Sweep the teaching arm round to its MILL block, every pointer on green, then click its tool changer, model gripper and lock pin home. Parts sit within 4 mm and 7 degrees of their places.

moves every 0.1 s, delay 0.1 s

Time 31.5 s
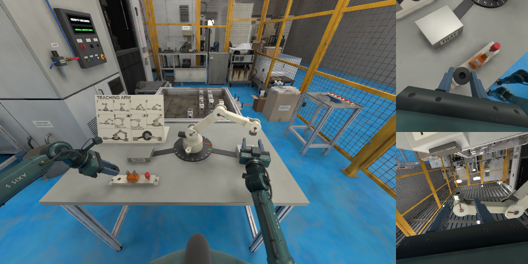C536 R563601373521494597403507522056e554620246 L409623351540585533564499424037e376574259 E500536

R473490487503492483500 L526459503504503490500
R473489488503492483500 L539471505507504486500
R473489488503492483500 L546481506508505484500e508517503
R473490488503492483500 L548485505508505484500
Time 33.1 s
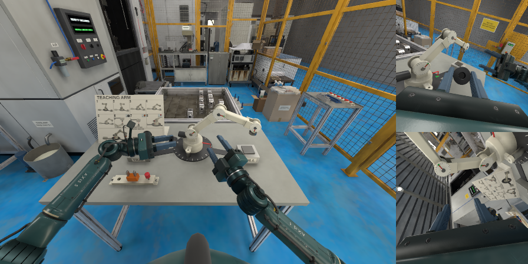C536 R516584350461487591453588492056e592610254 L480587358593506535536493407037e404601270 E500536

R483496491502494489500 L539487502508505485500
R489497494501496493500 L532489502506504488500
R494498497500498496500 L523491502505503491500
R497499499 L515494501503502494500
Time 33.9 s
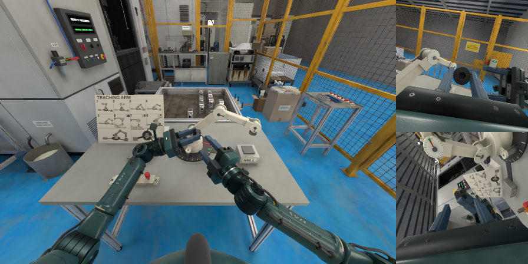C536 R507582346451494587470595490056e597605263 L501580359594476526526498403037e427608276 E500536

hold
hold
R493499513500501499500
R486497526500501498500
R484497530500501498500
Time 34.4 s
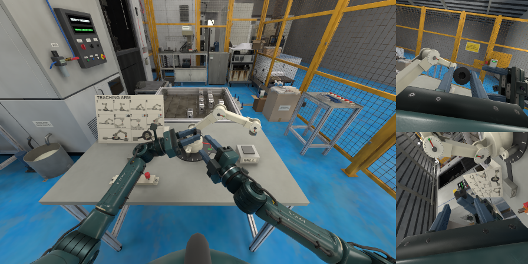C536 R506582349452494587470595490056e596605265 L501580359594476526526498403037e427608276 E500536

R486498526
R489499520
R491499515
R495499508
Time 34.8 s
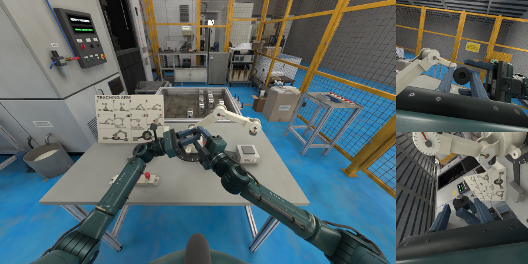C536 R501581360453495588472596491056e588604274 L501580359594476526526498403037e427608276 E500536

hold
hold
R501501500
hold
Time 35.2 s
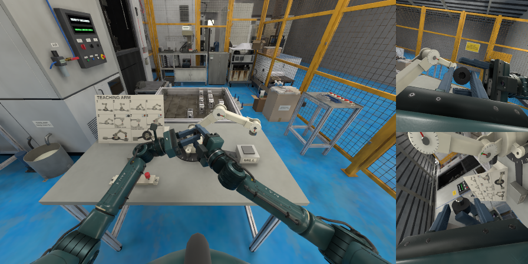C536 R499581362453495588472596491056e587603276 L501580359594476526526498403037e427608276 E500536

R500500500500500500460
R500500500500500500460
R500500500500500500460
R500500500500500500460
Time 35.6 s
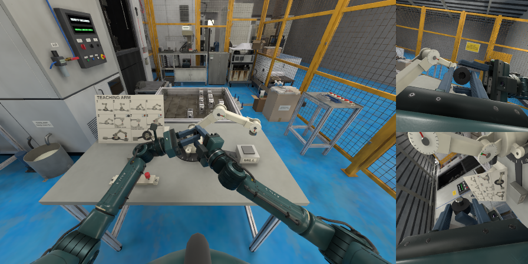C536 R499581362453495588472596491042e587603276 L501580359594476526526498403037e427608276 E500536

R500500500500500500462
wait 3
L500500500501500500519
hold
hold
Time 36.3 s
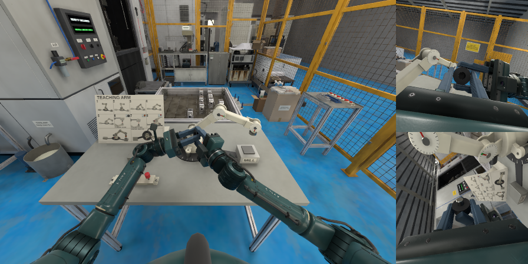C536 R500581362453494588472596491037e587603276 L501580359594476526526498403037e427608276 E500536

hold
hold
hold
hold
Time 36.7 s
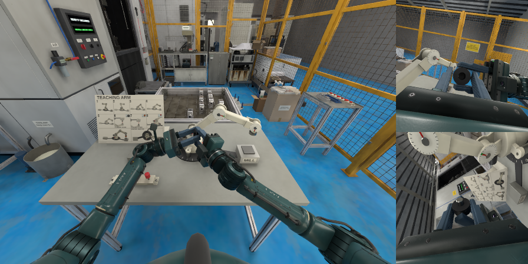C536 R500581362453495588472596491037e587603276 L501580359594476526526498403048e427608276 E500536

hold
R506502501 L493502498
R516505504500500499500e514494496 L481505495
R525509506500501495500e523489496 L470510492499498502500
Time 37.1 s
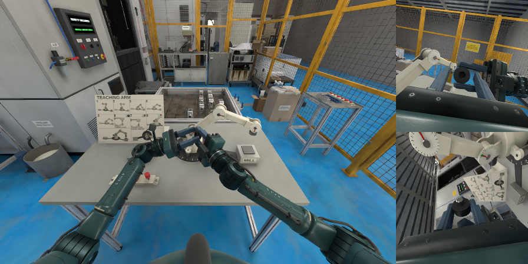C536 R501582362453495588472596491037e588603275 L499581359594476526526499404056e426609275 E500536

R528513506500502489500e527484499 L462515490497495505500
R526514504500503484500e527481503 L464518492495492508500
R523512503501503481500e523479505 L474517495493490511500e471498477
R520512502500503481500e519479506 L482516498492488512500
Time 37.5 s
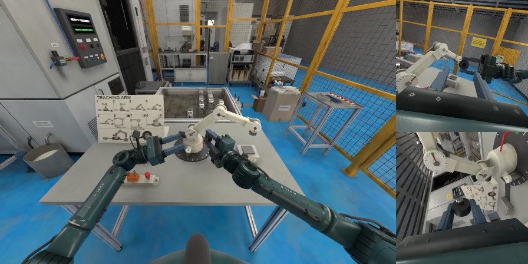C536 R513587365455503589489599491037e598597275 L484588355593486535535496406056e415609267 E500536

R519512502500503481500 L483516499492487512500
R519512502500504481500 L481518499492487512500
R520511502500504481500 L479519498491486511500
R520511502500503481500 L478519498491486510500
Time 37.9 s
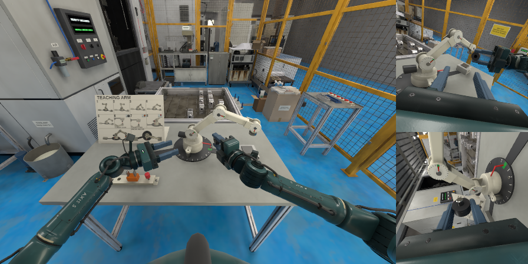C536 R521592365463515592517598491037e606589277 L476595355585508553553494416056e403606259 E500536

R520511502500503481500 L476519498490486510500
R520512502500503481500 L474518499490486509500e480486489
R521511503500504480500 L472516499489486508500e490494488
R521511503500504480500 L472515498488486508500
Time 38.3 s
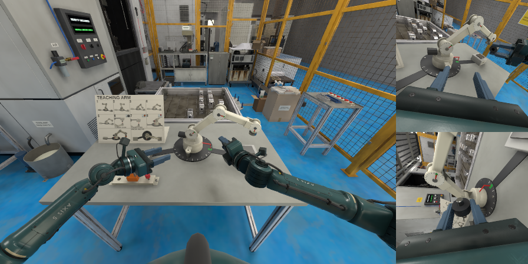C536 R530596366473525593544589489037e610583278 L466603354570527566570491430056e391598254 E500536

R521511502500503481500 L472513497488486508500
R520511502500503481500 L472512497488486508500
R521510502501504481500 L472510496488486507500
R521510502501504481500 L473509494487486507500
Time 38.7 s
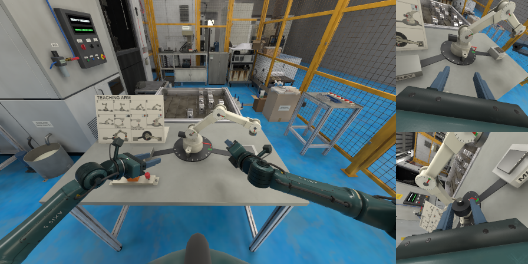C536 R539601367485531594567573486037e612579279 L453608353551547572584490447056e390598249 E500536

R521510502500503481500 L474508493487486507500
R521509502500503481500 L475506492487486507500
R520509502500503481500 L475506491487486507500
R520509502500504481500 L474505489487487506500
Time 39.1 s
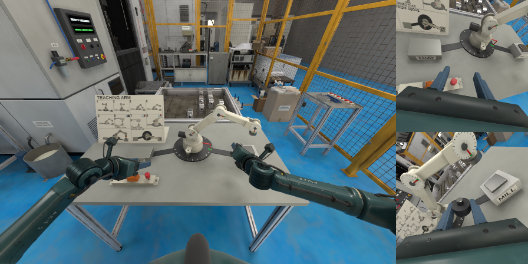C536 R548605367499533594584551483037e613577279 L442611349530565570594491468056e389598249 E500536

R521510502500504481500 L474503487487487506500
R520509501501503481500 L474503486487487506500
R521509502501503481500 L474504486486486506500
R522508508500503481500 L479509491488489505500
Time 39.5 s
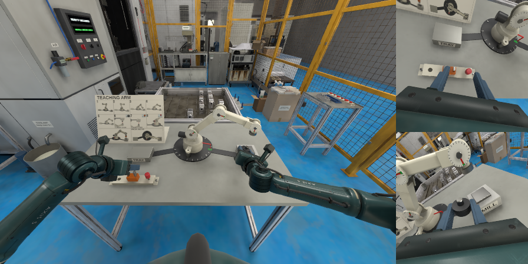C536 R557609368513531594594525478037e613577279 L431612344511579560599495489056e388595251 E500536

R524508518500503481500e496495509 L486517501492493504500
R524507530500503485500 L492519506495496502500
R521504542500502490500 L496513505498497501500
R516502542500501495500 L498507502
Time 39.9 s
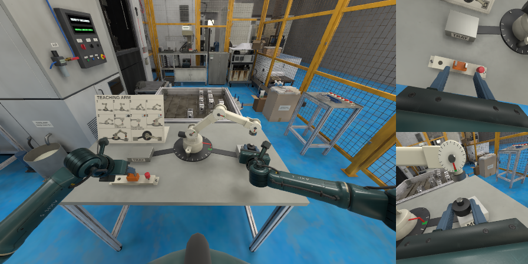C536 R567612378525526593597501474037e611575282 L425618344501585552600499499056e388595254 E500536

R510500533 L499503501
R506499521
R503500512 L500500500
R501500506
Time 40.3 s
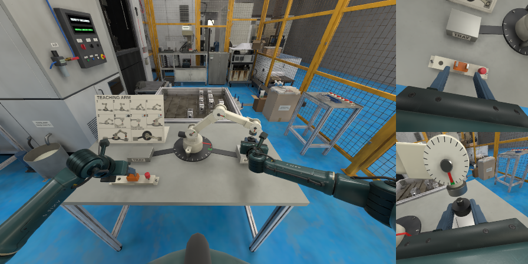C536 R572612390526526593596499473037e607575288 L425620344500585552600499500056e389596254 E500536

R500500503
L500500500499500500500
hold
R500500500
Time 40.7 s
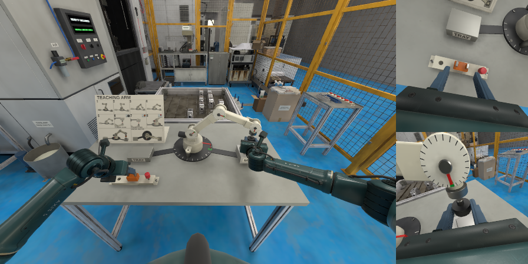C536 R572612391526526593596499473037e606575288 L425620344500586551600499500056e389596254 E500536

hold
hold
R501497500 L500510506502500500500
R501494500500501500500 L499520512503500500500
R501493500500502499500 L500522513502501500500
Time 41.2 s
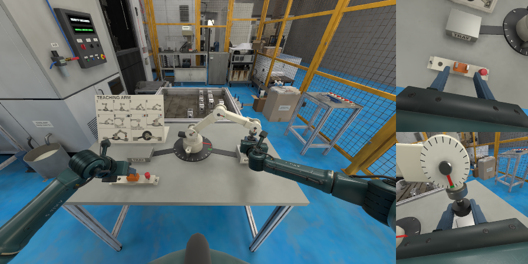C536 R572612391526526593596499473037e606574288 L425623346500585553600499500056e389596254 E500536

R501493500 L500518512
R500493500 L500515510501500500500
R500493500 L500512508
R500493500 L500507504
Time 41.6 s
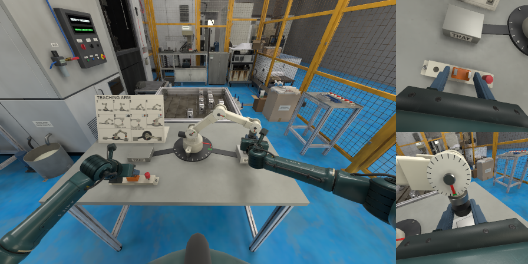C536 R572609391528526593596498472037e606573289 L425630351501584554600500499056e392599255 E500536

R501493500
R500494500 L500500500
R500494500
hold
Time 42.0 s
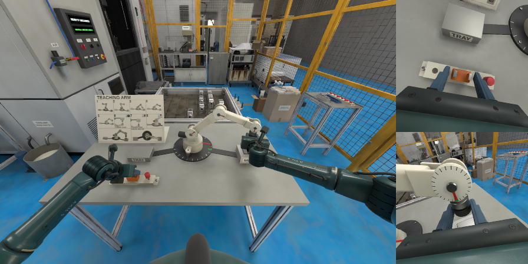C536 R572606391528526593596498472037e607572289 L425631351501584554600500499056e393599255 E500536

R500498500
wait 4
R500498500
hold
R500497500
hold
hold
hold
R500496500
hold
hold
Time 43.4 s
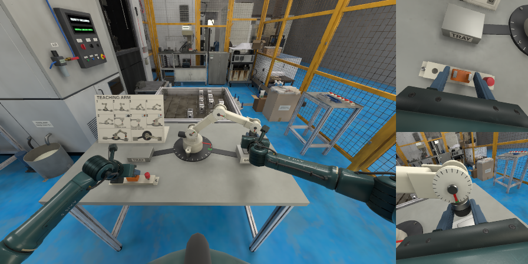C536 R572606391528526592596498472037e607572288 L425631351501584554600500500056e393599255 E500536

R500498500
R500499500
R500500500
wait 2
R500500499501501500515 L500500500500500500460
R500500499501501500511 L500500500500500500460
L500500500500500500460
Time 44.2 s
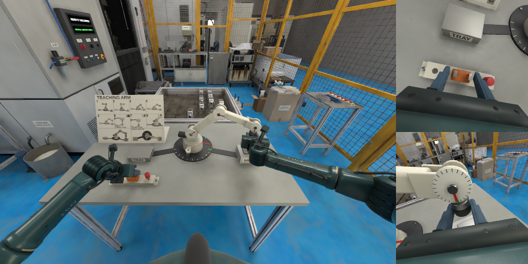C536 R572605392528525593596498471043e607572289 L425631351501584554600500500050e393599255 E500536

L500500500500500500460
L500500500500500500462
hold
R498499494 L500496500
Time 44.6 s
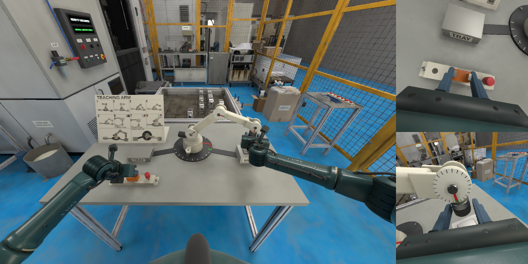C536 R572605391528525593596498471048e607572289 L425631351501584554600500500037e393599255 E500536

R495496484 L500489500
R492493473500499501500 L500480500
R489490464500499502500 L500475499
R484489463500499506500e511496490 L499467499
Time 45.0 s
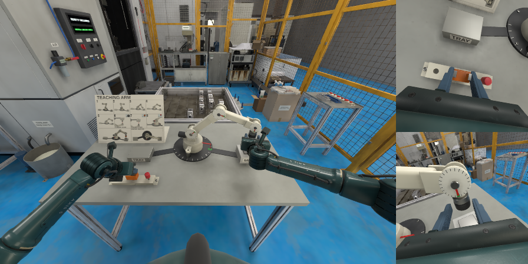C536 R570604385528525593596499472048e610572286 L425627351501584554600499500037e392598256 E500536

R480490469500498512500 L499458500
R478492478500497516500 L503452501501501500500
R479494486499497518500 L508450502503504498500
R480495490499496518500 L515459503506507495500
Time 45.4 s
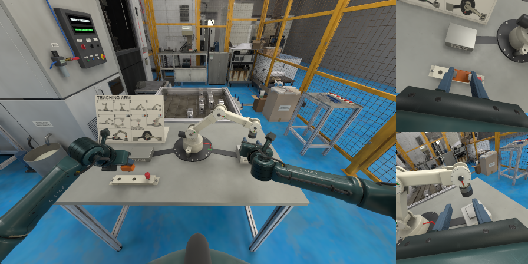C536 R562600372520529594596514475048e614571282 L425610351501584555600499499037e390594262 E500536

R480495491500496518500 L522475503509510493500
R479495491500497518500 L526486504511512492500e505509492
R479495491500496518500 L527490504512512491500e506512489
R479494491500496518500 L526492504512512491500
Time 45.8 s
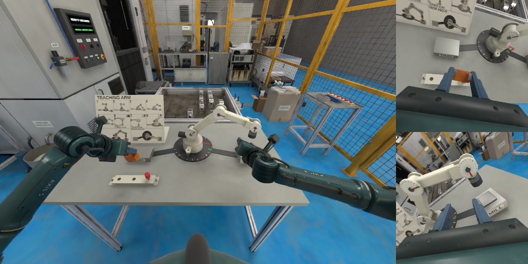C536 R553598368507533594590539479048e614573280 L434598353517576563598491485037e390593263 E500536

R480494491500496518500 L527492504512512491500
R480494491500496519500 L527492504512512491500
R480494491500496518500 L526492503512512492500
R480493490500496518500 L526491502511512492500
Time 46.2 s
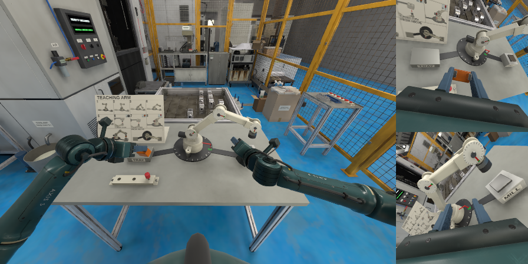C536 R544595364493532594577562485048e615575278 L445595355538560570592483465037e393598259 E500536

R480493490500497518500 L526491502511512491500
R480494490500497518500 L526491502512512491500
R480493491500496518500 L526491502512512491500
R480493491500496518500 L525491501511512492500
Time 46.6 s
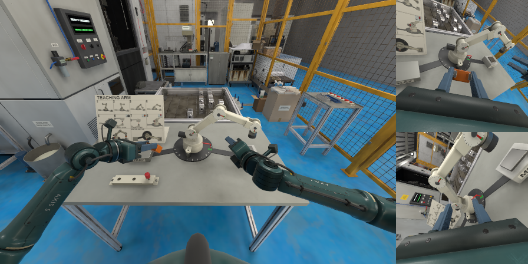C536 R536593360480528594558581488048e614578276 L456591356557542570582479446037e395601257 E500536

R480493490500496518500e497508496 L525491501511512492500
R480493490500496518500e496509496 L526491501512512491500
R481492491500496518500e495512495 L525491501512512491500
R481492491500496518500e493515494 L525492500511512492500
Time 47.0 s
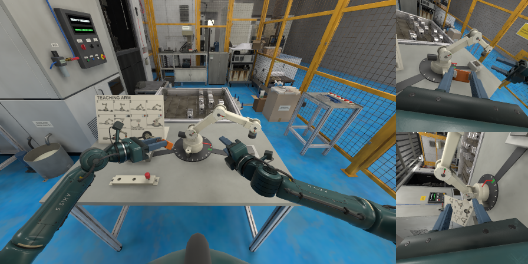C536 R527590356468521592535593491048e613582275 L468587356573522564568480429037e399604258 E500536

R481492490500496518500e492516494 L524491500511512492500
R481492490500497518500e490518493 L524490500512512491500
R481492491500497518500e488519493 L524491500512512491500
R481492491501496518500e487520491 L524491500512512492500
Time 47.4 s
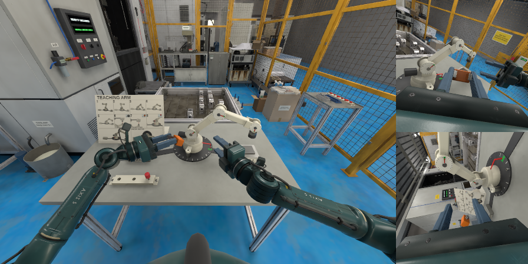C536 R519586352458510590509599493048e609589272 L478584356585502552552485416037e408608262 E500536

R482492490501496518500e486521489 L524491500512511492500
R483492491500497517500 L522491499511511492500
R484493492500497516500 L520492499510510493500
R488495494500497512500 L515494499508508494500
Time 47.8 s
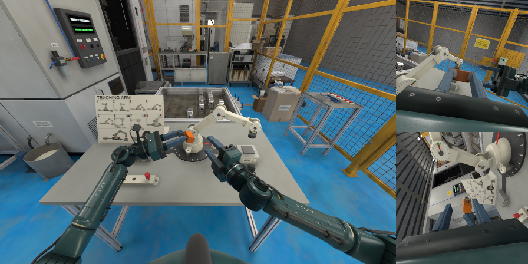C536 R511583348453498588483598493048e603598268 L488580356592484535535495406037e421611268 E500536

R493497496500498508500 L510497499505505496500
R496498497500499504500 L505499500
L502499500501501499500
hold
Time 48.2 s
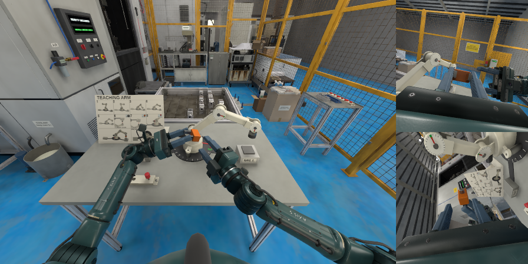C536 R507582346451491587471595493048e599602265 L493578356593476526527501404037e427611271 E500536

hold
R500500500
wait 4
R500501500
hold
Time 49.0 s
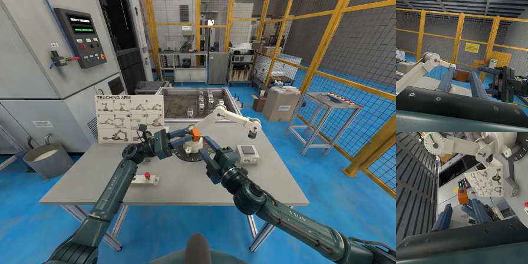C536 R507581346451491587471595493048e599602265 L493578356593475525527501404037e427611271 E500536

hold
hold
R492500512
R484500524501501501500
R482499527
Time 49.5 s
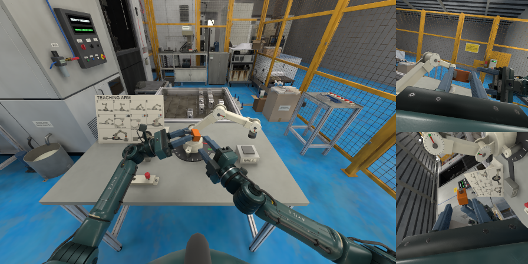C536 R506582348451491587471595493048e597603267 L493578356593475525527501404037e427611271 E500536

R485499523
R489498519
R492499515
R495500508
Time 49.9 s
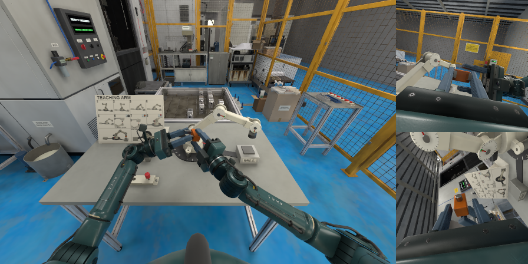C536 R499581359452490587470595494048e589604274 L493578356593475526527501404037e427611271 E500536

hold
hold
hold
R500500500500500500460
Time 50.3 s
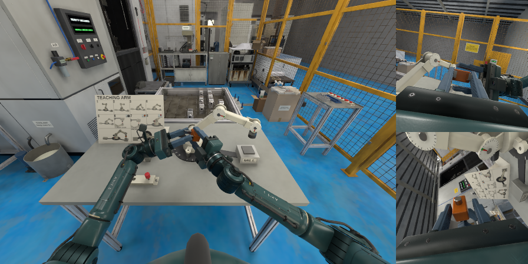C536 R498581361452490587470595494048e587604275 L493578356593475526527501404037e427611271 E500536

R500500500500500500460
R500500500500500500460
R500500500500500500467
hold
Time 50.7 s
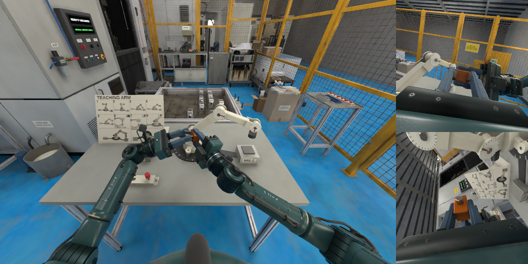C536 R498581361452490587470595494028e587603275 L493579356593475526527501404037e427611271 E500536

hold
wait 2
L501499500500500500519
hold
hold
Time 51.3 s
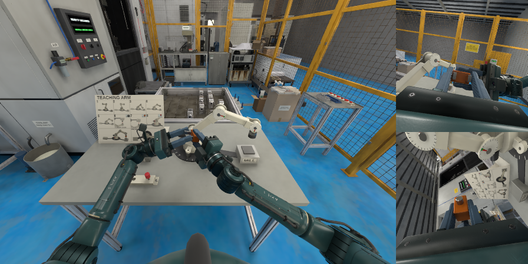C536 R498581361452490587470595494028e587604275 L493578356594475525527501404047e427611271 E500536

R500499500
R506501501 L494502498
R516505504500500499500 L483505495
R524509506500501495500 L471510492500500502500
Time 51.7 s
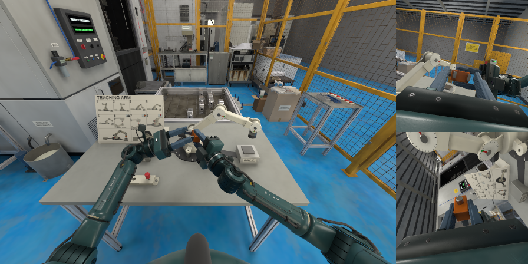C536 R500582361452491587470595494028e588603275 L492579355593475526527501404056e427611271 E500536

R527512507500502490500e527483501 L463515489499498504500
R525513505500503486500 L464519489498496508500
R522513504500503483500 L471522490496495512500
R519513503500503482500 L477523492496494515500
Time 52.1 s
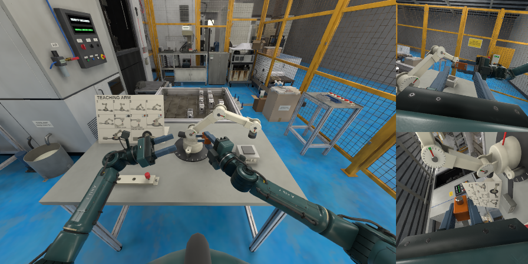C536 R511587363453498589486599494028e598598275 L477586351594484530530501405056e417611264 E500536

R519513503500504481500 L480523493495493516500
R520512502500504481500 L481522494495492516500
R520512502500504482500 L481522494494492516500
R520512503500504482500 L481521495494493515500
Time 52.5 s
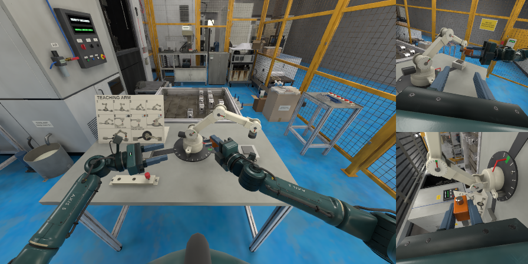C536 R520593364461512591516598494028e607588277 L467596348590512541541503409056e402607254 E500536

R519512503500504482500 L480521495493493515500
R519512502500504482500 L480520496492492515500e479486490
R519511502500504482500 L479519496492492514500
R519511502500504481500 L478517496492492514500
